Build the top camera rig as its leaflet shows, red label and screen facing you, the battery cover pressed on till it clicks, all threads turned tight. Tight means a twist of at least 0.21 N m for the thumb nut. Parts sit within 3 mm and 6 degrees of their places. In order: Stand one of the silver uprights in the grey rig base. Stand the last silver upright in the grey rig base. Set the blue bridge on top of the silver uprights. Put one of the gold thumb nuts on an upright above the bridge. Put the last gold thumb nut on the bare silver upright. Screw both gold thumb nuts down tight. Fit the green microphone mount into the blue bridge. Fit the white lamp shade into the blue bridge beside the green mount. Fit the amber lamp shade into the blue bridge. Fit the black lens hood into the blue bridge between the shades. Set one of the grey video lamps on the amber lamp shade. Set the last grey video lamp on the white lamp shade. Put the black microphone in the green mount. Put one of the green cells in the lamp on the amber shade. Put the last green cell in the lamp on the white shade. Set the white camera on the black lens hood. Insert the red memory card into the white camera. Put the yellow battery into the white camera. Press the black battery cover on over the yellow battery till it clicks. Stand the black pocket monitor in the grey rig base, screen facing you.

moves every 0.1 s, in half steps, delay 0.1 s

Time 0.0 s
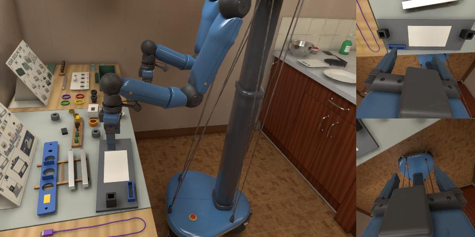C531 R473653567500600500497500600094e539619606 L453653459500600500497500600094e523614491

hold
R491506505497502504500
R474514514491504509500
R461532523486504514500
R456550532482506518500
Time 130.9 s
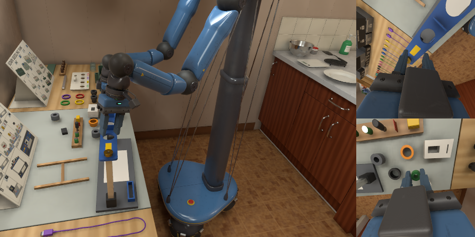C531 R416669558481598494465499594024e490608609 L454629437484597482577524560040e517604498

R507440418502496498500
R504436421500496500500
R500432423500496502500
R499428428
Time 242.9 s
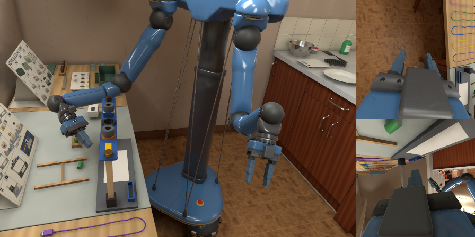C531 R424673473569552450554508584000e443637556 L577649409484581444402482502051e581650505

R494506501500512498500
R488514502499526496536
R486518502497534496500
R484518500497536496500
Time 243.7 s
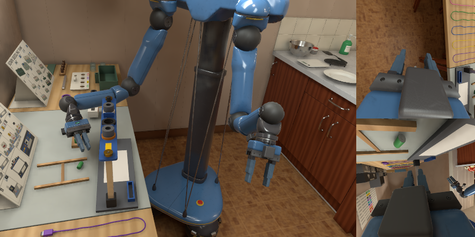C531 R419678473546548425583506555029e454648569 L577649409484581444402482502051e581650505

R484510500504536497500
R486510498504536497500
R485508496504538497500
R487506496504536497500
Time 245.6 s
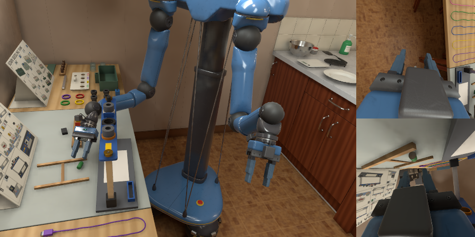C531 R412688470493552415600500492036e470655579 L577649409484581444402482502051e581650505

R502546498
R500536500
R500520502
hold
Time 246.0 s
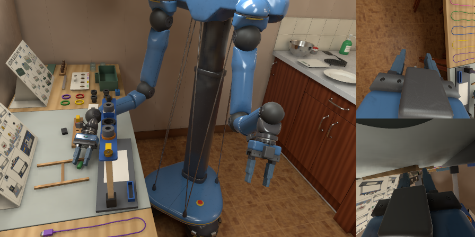C531 R412696470494551414600500493036e470655578 L576649409484581444402482502051e581650505

hold
R500500500500500500464
hold
hold
hold
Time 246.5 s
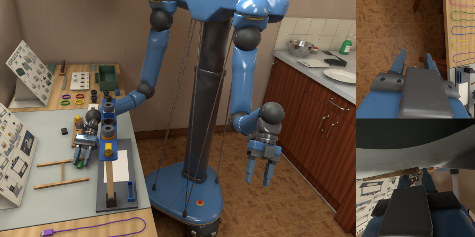C531 R412697470494551414600500493036e470655578 L577649409484581444402482502051e581650505

hold
hold
hold
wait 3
R498470502503498504500
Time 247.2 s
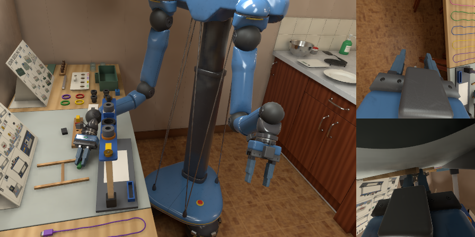C531 R412696470494551414600500493016e470655578 L577649409484581444402482502051e581650505

R493446505505496507500
R482450514508490515500
R471468522511484525500
R465482527514482528500
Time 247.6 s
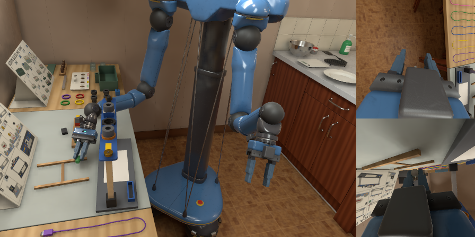C531 R410687472494554416600509499016e469655578 L577649409484581444402482502051e581650505

R465492529516482528500
R467498528516482528500
R467500528518482526500
R468502530518480526500
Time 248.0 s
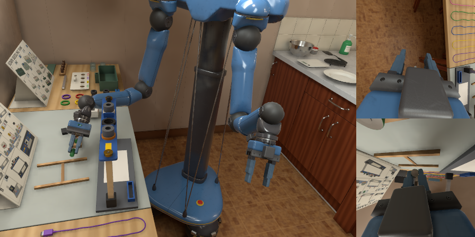C531 R402686478492562422594530515016e465654577 L576649409484581444402482502051e581650505

R466506533518478526500
R468506532517478524500
R468506532517478524500
R470506532519478524500
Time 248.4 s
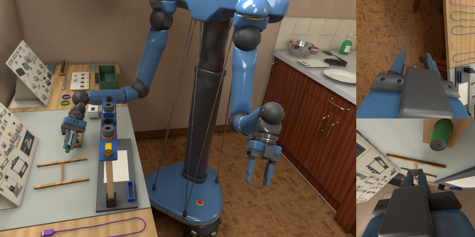C531 R395687485492571430583544534016e461652576 L577649409484581444402482502051e581650505

R472506532519478522500
R474506530519478522500
R475506527521478521500
R479502523523478521500
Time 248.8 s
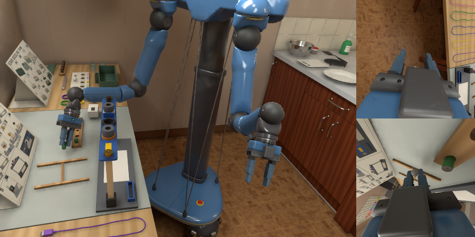C531 R389689491491577437569550552016e459652575 L577649409484581444402482502051e581650505

R482502518523478521500
R487502510523480521500
R490500503521482523500
R490500503521482523500
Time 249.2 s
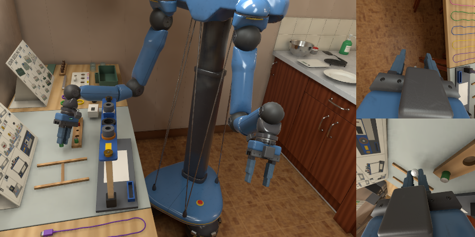C531 R385689495486586451549549572016e456650572 L576649409484581444402482502051e581650505

R489500506521482523500
R489500508519480524500
R487498510519480524500
R486498514521480523500
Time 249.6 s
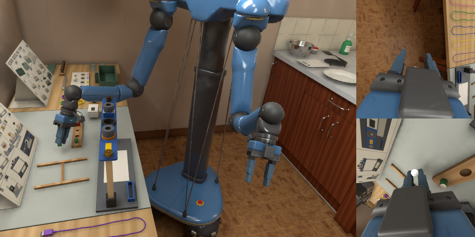C531 R383689496477589461531545584016e456649570 L577649409484581444402482502051e581650505

R484498514521480523500
R482498516521478521500
R482498518523478521500
R482498518523480519500
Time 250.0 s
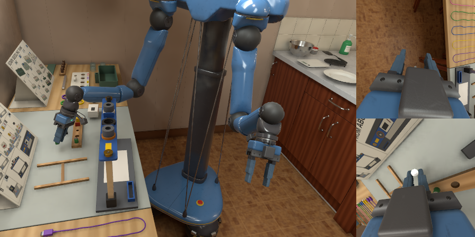C531 R379689500466590472507532594016e457649569 L577649409484581444402482502051e581650505

R482498518523480519500
R480498519525478519500
R482502520524480517500
R484506518520482516500
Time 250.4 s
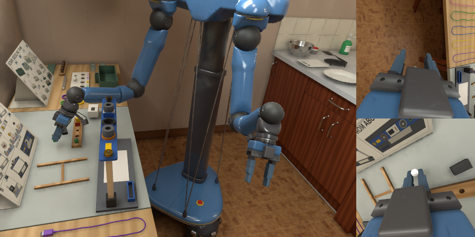C531 R374689504457588482487514598016e458649569 L577649409484581444402482502051e581650505

R486510516518486512500
R491516511513490508500
R495520507509494505500
R499514504504496503500
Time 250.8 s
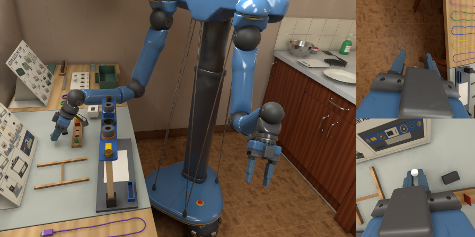C531 R372691506451586487478502597016e458650569 L577649409484581444402482502051e581650505

hold
hold
hold
R500500500
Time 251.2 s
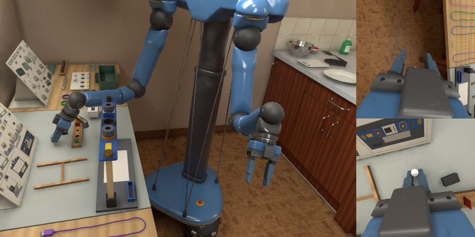C531 R372693507450586488476500597016e458650569 L577649409484581444402482502051e581650505

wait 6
R500506500
R500514500
R500518500
R500516500498500500520
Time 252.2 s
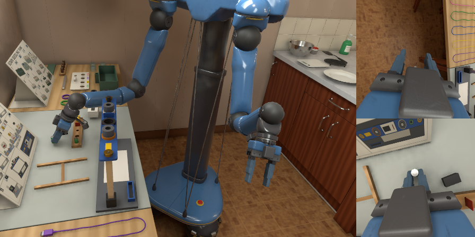C531 R372695507450586488476500597016e458650569 L577649409484581444402482502051e581650505

hold
R500502502
hold
hold
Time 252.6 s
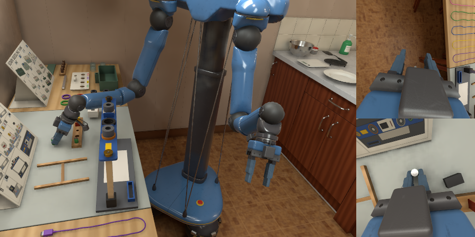C531 R372697507450586487476500597030e459650570 L577649409484581444402482502051e581650505

hold
hold
hold
R500462500
R500430500502498498500
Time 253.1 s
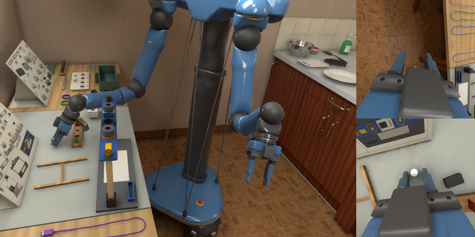C531 R372696507451586487476500597036e458650570 L577649409484581444402482502051e581650505

R500430500507488491500
R500448498512480484500
R498472498514474482500
R498496498514472482500
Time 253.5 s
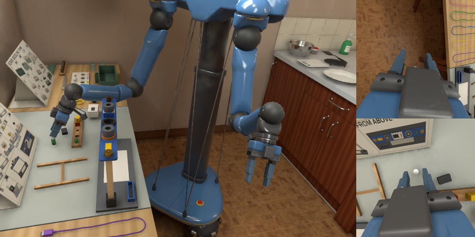C531 R372683507458590488466497594036e453647566 L577649409484581444402482502051e581650505

R498506498512470482500
R498504500512470484500
R500500502512470484500
R500498502512470484500
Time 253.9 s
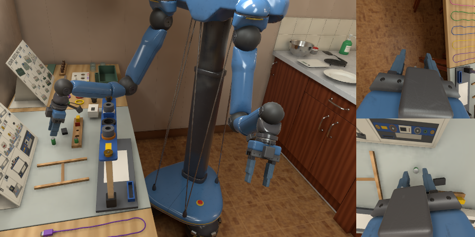C531 R371684507473596489445494583036e446643563 L576649409484581444402482502051e581650505

R498494502514470484500
R498490500514470484500
R498488500512470484500
R498490500510472483500
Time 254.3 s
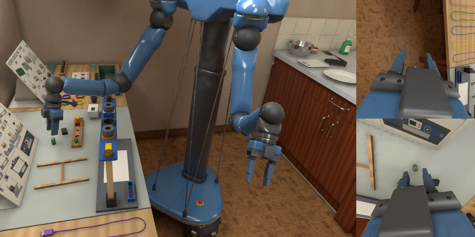C531 R371682507487599494426494567036e439637559 L577649409484581444402482502051e581650505

R500496500508476485500
R500504502508482487500
R500516502505488491500
R498524500501492496500
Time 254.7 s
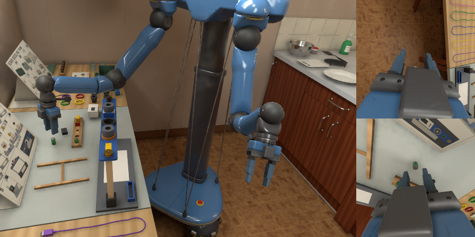C531 R371682507498600499416499555036e435632556 L577649409484581444402482502051e581650505

R500518500
hold
R500500500500500500500
hold
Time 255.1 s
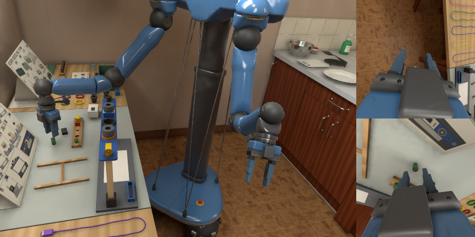C531 R371685507500600500414500552036e434631556 L576649409484581444402482502051e581650505

R500498500
hold
hold
R500520498
R499538496
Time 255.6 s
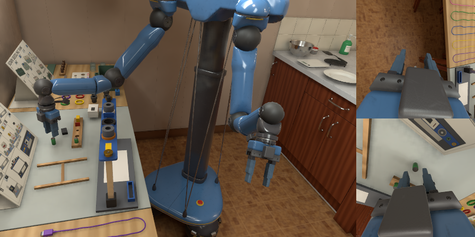C531 R371686507500600500414500552036e434631556 L577649409484581444402482502051e581650505

R499540496
R500532498
R500518500
R500504502500500500500
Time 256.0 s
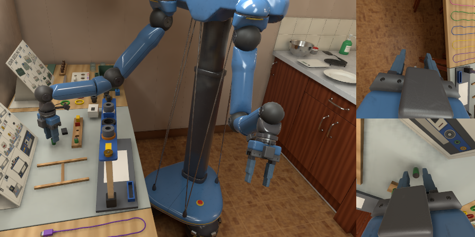C531 R370694506500600500414500551036e434631555 L576649409484581444402482502051e581650505

hold
R500498502500500500464
R500500500
hold
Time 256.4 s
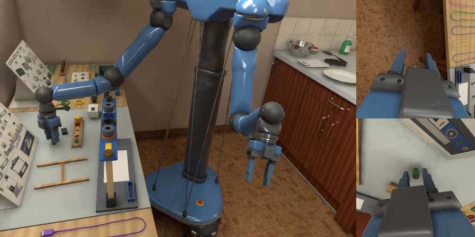C531 R370694506500600500414500551036e434631555 L577649409484581444402482502051e581650505

hold
hold
hold
hold
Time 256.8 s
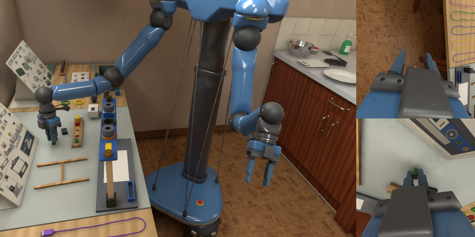C531 R370694506500600500414500551016e434630555 L577649409484581444402482502051e581650505

hold
R500482500
R500464500
R502452498
R509450489500500498500
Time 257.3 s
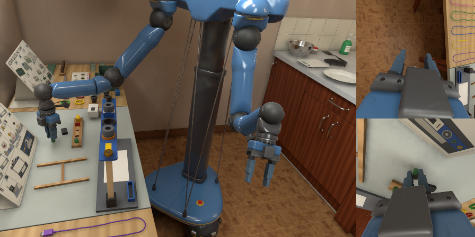C531 R370689506500600500414500552016e434631555 L576649409484581444402482502051e581650505

R527460458501496494500
R545476430503492490500
R554486418507492489500
R554490422509492491500
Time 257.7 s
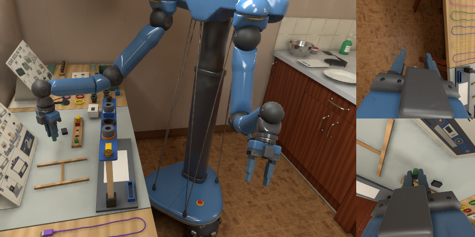C531 R379682493506600503412504548016e434624547 L577649409484581444402482502051e581650505

R545488442509492493500
R532486464507494493500
R516488484
hold
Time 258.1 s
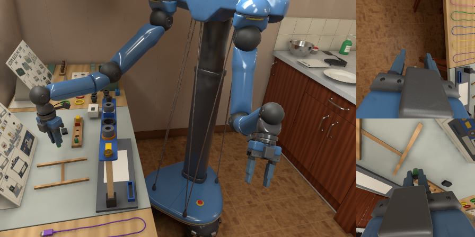C531 R386679484510599509411506544016e434617538 L577649409484581444402482502051e581650505

R500500500
hold
hold
hold
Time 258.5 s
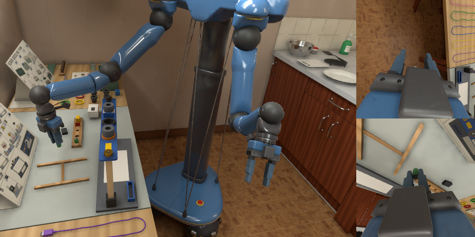C531 R386679484511599508411506544016e434616538 L576649409484581444402482502051e581650505

R500492500e500492498 L500492500e500494500
R500480502e500480498 L500480502e500482500
R500468502e500466500 L500468502e500468500
R500458502e500460500 L500458502e500460500
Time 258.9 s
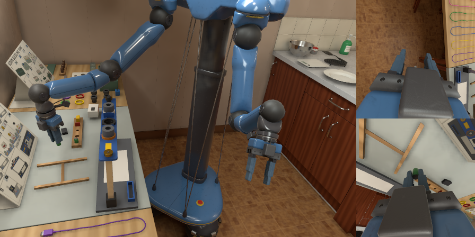C531 R386675484511599508411506544016e434613538 L576645409484581444402482502051e581646505

R502448500e500458500 L500448500e501456494
R502448500e500458500 L500448500e501456494
R500452500e500458500 L500454500e500458498
R500456502e500458500 L500458500e500458500
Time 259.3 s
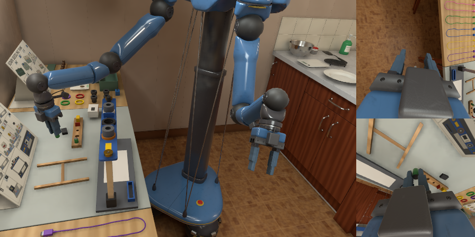C531 R386666484510599508411506544016e434606538 L576635409484581444402482502051e581639504

R500458502e500456500 L500458500e500458500
R500458502e500456498 L500456500e500458500
R500458500e500456498 L502456502e500458500
R500456500e500456498 L502456502e500458500
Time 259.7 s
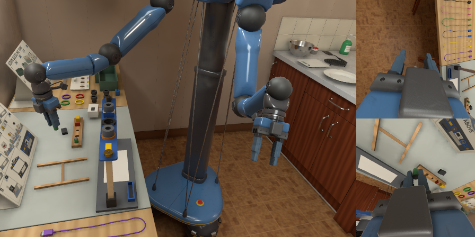C531 R386655484511599508411506544016e434594538 L576625409484581444402482502051e582627504

R500456500e500456498 L500458500e500458500
R500458500e500458500 L500458500e500458500
R500460500e500458500 L500460500e500460500
R500462502e500460500 L500462500e500460502
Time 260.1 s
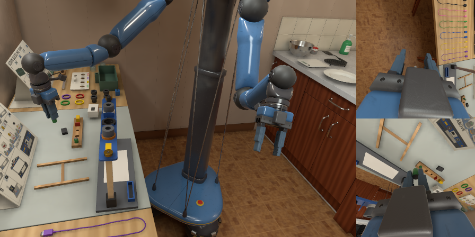C531 R386646484511599508411506544016e434585538 L577615409484581444402482502051e582617504

R502470502e500458498 L500472500e499462508
R502484500e500472498 L500484502e499478508
L500496502
hold
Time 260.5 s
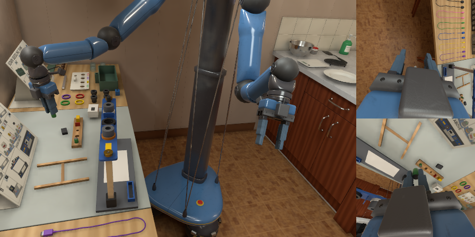C531 R387642484511599508411506544016e434579538 L577612409484581444402482502051e581612506

hold
hold
hold
R528486480500498500500
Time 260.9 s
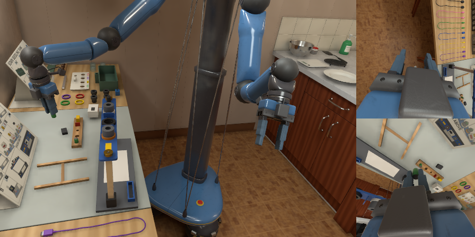C531 R386642484511599508411506544016e434579538 L576612409484581444402482502051e581612505

R559474460
R580472449500498502500
R588474448500498502500
R590474448500496502500
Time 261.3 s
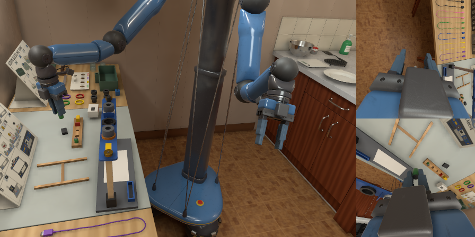C531 R402636474509599508410505543016e443582534 L576612409484581444402482502051e581612505

R588474450499496504500
R586470450499496504500
R584466451497494504500
R584462451497492504500
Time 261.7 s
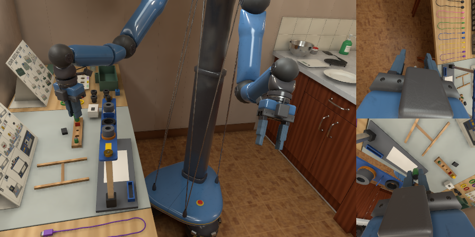C531 R421630463505600507408502539016e453584529 L576612409484581444402482502051e581612505

R586462450495492505500
R587462452495492505500
R583466457494492503500
R574476462494494503500
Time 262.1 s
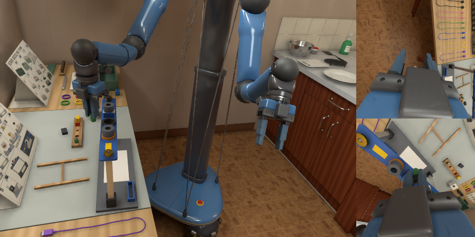C531 R440622452501600504406500533016e463582524 L577612409484581444402482502051e581612505

R561488472494494503500
R540504483496496501500
R523516491498498500500
R510512497
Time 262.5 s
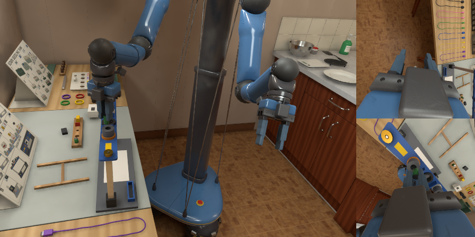C531 R450622448500600501405499531016e468582523 L577612409484581444402482502051e581612505

hold
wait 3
R500500500
hold
hold
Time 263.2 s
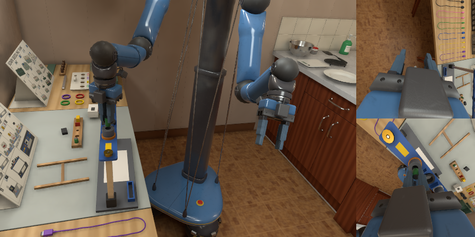C531 R450623447500600501405499530016e468582523 L576612409484581444402482502051e581612505

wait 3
R502502498498500498500
R502506498
R502508498498500500500
R500510500
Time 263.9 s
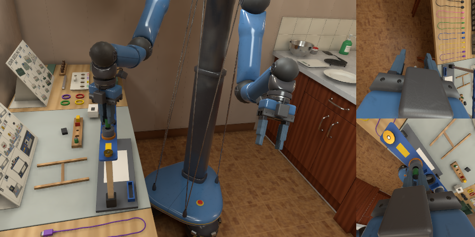C531 R450624447500600500405500530016e468583523 L577612409484581444402482502051e581612505

R500510500
R500510500
R500506500
R500502502
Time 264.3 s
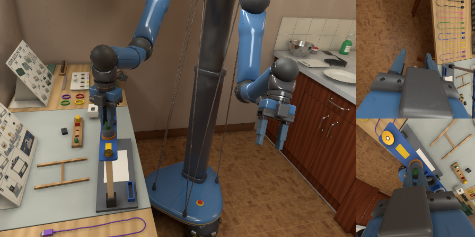C531 R450626447500600499405500530016e468583524 L576612409484581444402482502051e581612505

hold
hold
R500510500
R500520500
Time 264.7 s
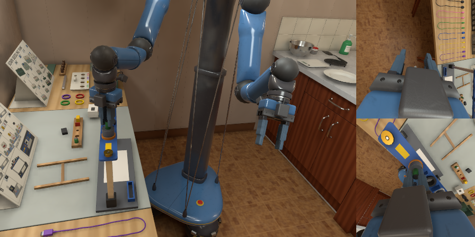C531 R450627447500600499405500530016e468584524 L576612409484581444402482502051e581612505

R500520502
R500514500
hold
hold
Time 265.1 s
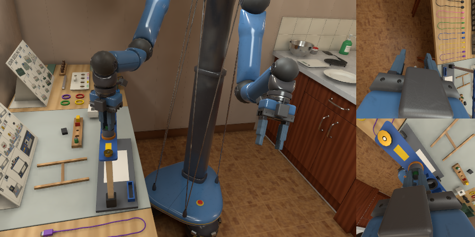C531 R450631447500600499405500530016e468584524 L576612409484581444402482502051e581612505

R500500502500500500510
hold
hold
hold
hold
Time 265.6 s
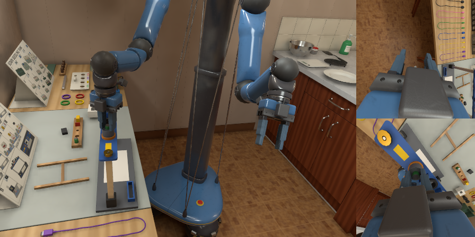C531 R450631447500600499405500530026e468584524 L576612409484581444402482502051e581612505

hold
R498464502
R489434506500500500509
R456452522498500500500
R427494544498500500500
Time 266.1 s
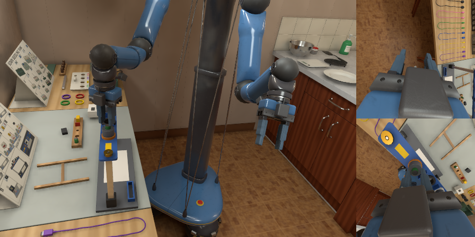C531 R448622448500600499405500530026e466584525 L577612409484581444402482502051e581612505

R414526556496502501500
R417542557
R423552558498502500500
R429554560498502502500
